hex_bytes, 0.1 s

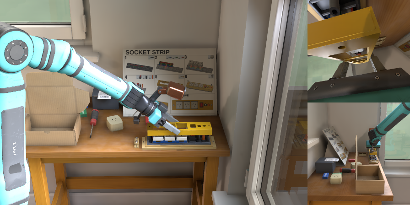R 88 840 1384, 78 63 2, -3 0 100, 60. Base. Camera 918, 0 47 88, 100 0 0

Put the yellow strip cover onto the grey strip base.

8008008008008008008C9800800800
